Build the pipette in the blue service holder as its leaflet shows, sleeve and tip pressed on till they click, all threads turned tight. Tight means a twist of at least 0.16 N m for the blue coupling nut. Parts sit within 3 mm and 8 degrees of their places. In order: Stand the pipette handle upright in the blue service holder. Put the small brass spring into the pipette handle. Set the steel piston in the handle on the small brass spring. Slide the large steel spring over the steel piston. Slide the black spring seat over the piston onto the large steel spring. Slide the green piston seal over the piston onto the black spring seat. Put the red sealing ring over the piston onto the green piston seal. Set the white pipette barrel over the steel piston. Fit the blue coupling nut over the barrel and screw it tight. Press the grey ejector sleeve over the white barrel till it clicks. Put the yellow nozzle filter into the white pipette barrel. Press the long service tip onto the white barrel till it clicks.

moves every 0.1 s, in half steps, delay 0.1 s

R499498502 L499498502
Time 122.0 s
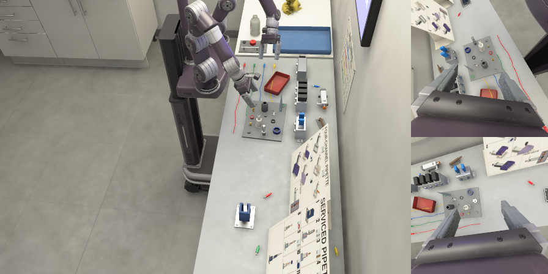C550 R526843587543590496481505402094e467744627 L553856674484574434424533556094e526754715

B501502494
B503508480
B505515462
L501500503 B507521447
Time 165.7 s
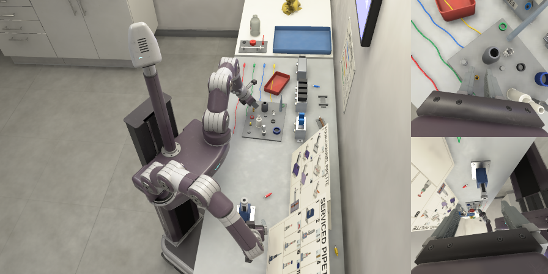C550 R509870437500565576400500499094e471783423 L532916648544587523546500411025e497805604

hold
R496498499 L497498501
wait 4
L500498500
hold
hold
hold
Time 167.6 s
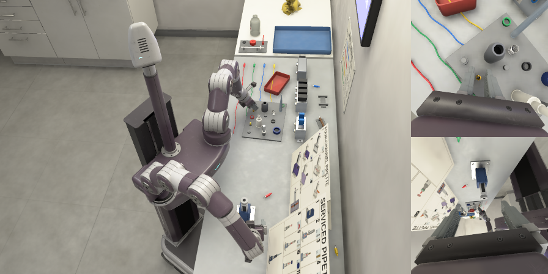C550 R509870437500565576400500499094e471783423 L532921649545587523546500411025e497809605

hold
hold
L498498499500500500497
L498498499500500500507
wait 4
L498462499
L498426499
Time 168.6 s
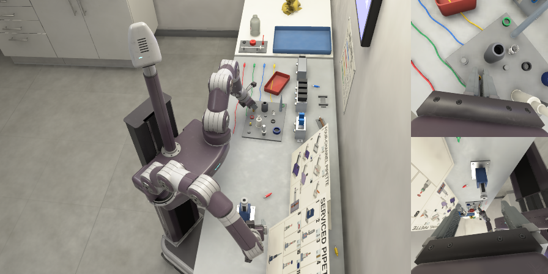C550 R509870437500565576400500499094e471783423 L531921649544587523546500411011e497809605

L499396497500506500500
L502392487500516500500
L506410456498526499500
L512436421498532499500
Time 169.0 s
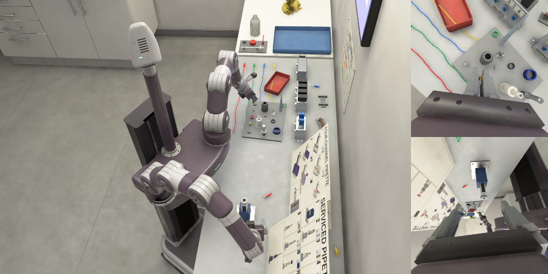C550 R509870437500565576400500499094e471783423 L532900647546586521540501408011e496793602

L516462395498536499500
L517476381498538499500
L517484379498538499500
L517486379498538499500
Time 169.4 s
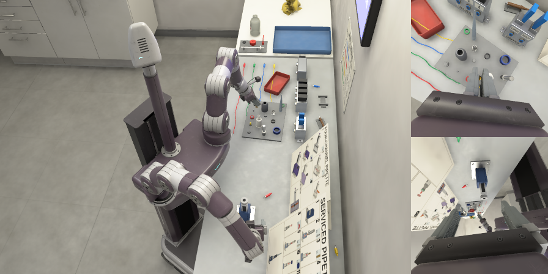C550 R509870437500565576400500499094e471783423 L535893626549586509516501401011e496782593

L517486379498538499500
L516486376498538499500
L515486377497538501500
L514486379497538501500
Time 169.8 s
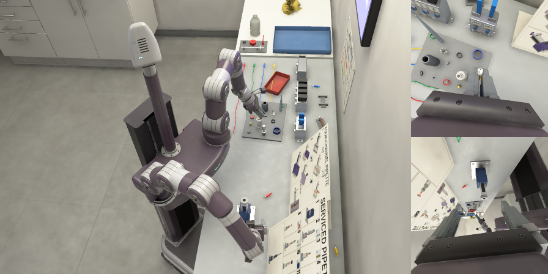C550 R509870437500565576400500499094e471783423 L539891601550587496490501400011e499777583

L514486379498538499500
L515486377498538499500
L512486378498538499500
L511486380498538499500
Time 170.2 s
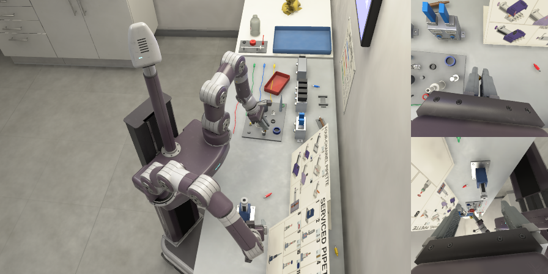C550 R509870437500565576400500499094e471783423 L542888577547587483465500406011e502773572

L511484380497536498500
Re499500502 L512484378497538498500e525484449
L512484382498538499500e529486450
Re500500500 L512486382498538499500e535484451
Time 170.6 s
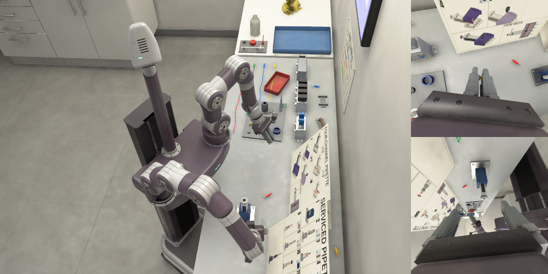C550 R509870437499565576400500499094e471783423 L545886552541587471442500418011e506769560

Re499500502 L512486382498536499500e531486446
L512484382498536499500
L509484383498538499500
L506484381496538499500
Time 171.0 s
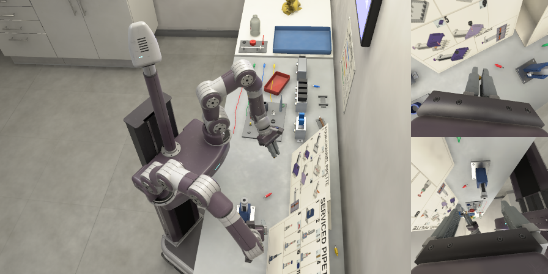C550 R509870437499565576400500499094e471783423 L548883528532587462424501436011e512766548

L498484381496538499500
L489482384498538499500
L474482388498536499500
L456484393497536501500
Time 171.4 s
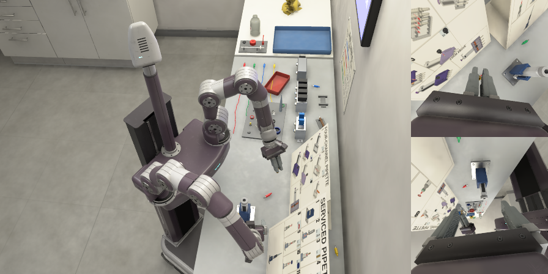C550 R509870437500565576400500499094e471783423 L548880504521587455409501458011e514765535

L432486404497538501500
L413488422497538501500
L398488441497536501500
L392490456497536501500
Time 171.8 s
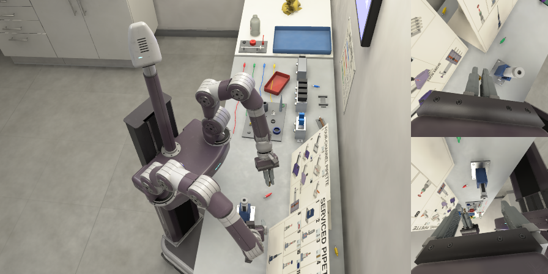C550 R509870437499565576400500499094e471783423 L534878486509587451402501482011e509763525

L400492466497534501500
L408494472497530501500
L425496479499524502500
L439500483499518502500
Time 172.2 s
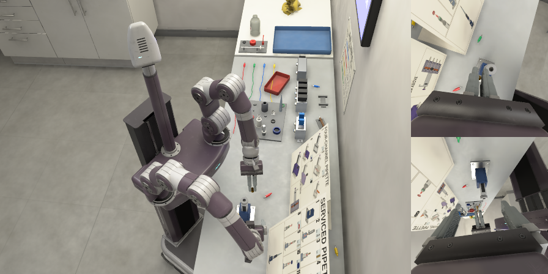C550 R509870437499565576400500499094e471783423 L514877479499586449400501504011e499761523

L457504488499512502500
L471506493
L483506496
L493506500
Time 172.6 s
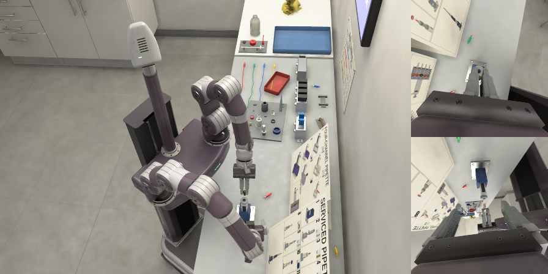C550 R509870437500565576400500499094e471783423 L506878476495586449401500510011e495762522

L497504501
L499504502
L499502502
L499502502
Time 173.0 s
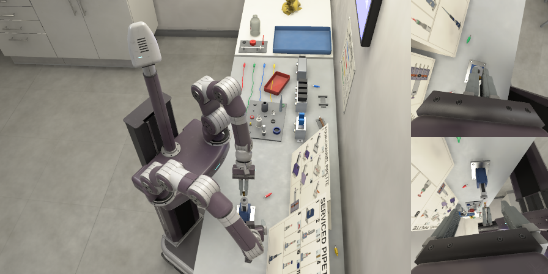C550 R509870437500565576400500499094e471783423 L506879476495586449401500511011e495763521

L499502502
L499502502
L499502502
hold
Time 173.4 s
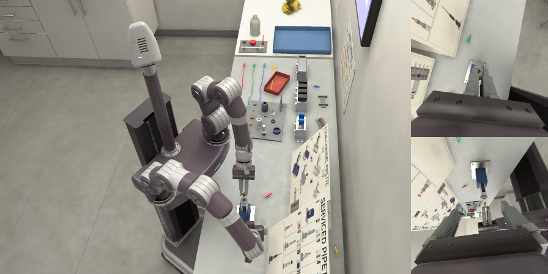C550 R509870437500565576400500499094e471783423 L506880476495586449401500511011e495764521

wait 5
L499500502
hold
hold
hold
L498500496
L498502492502500501500
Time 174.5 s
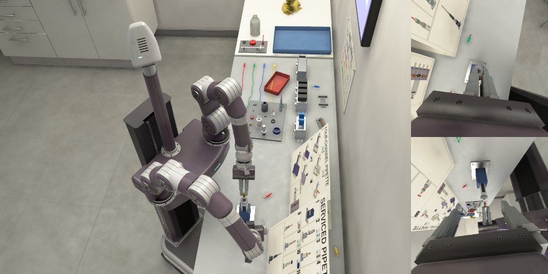C550 R509870437500565576400500499094e471783423 L506880476495586449401500511011e495764521

L498502489e511502481
Re500498500 L497502486e511498476
L498502489501500498500e508502481
Re499502502 L498504492e506502484
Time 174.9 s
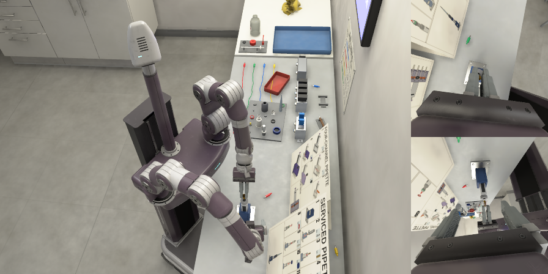C550 R509870437500565576400500499094e471783423 L506881473494586450401499511011e497764518

L498502496500500500500
L498502499
hold
L499502502
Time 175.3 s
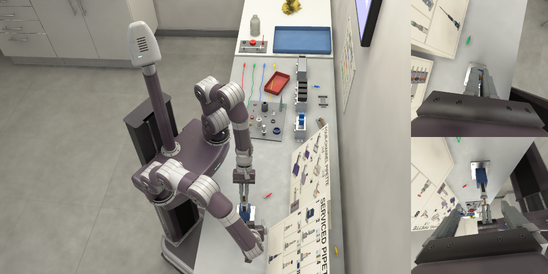C550 R509870437500565576400500499094e471783423 L506882472494587450401500511011e498765516

L499506502
L499508502
L500508500
L499510502
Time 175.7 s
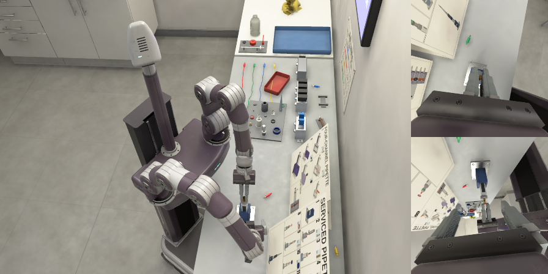C550 R509870437500565576400500499094e471783423 L506883472494587450401500511011e498766515

L497514501
L499518502
L499518502
L499514502
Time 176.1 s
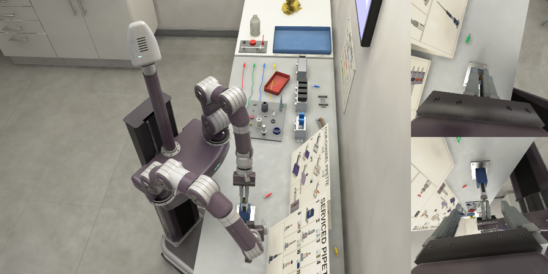C550 R509870437500565576400500499094e471783423 L506887472494587450401500511011e499769514

hold
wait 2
L497500501
hold
hold
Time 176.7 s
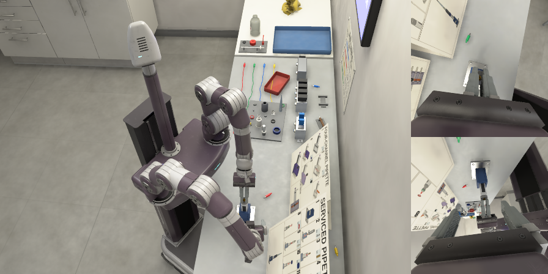C550 R509870437500565576400500499094e471783423 L506888472495587450401500510011e500770513

L499500502502500501511
hold
hold
hold
hold
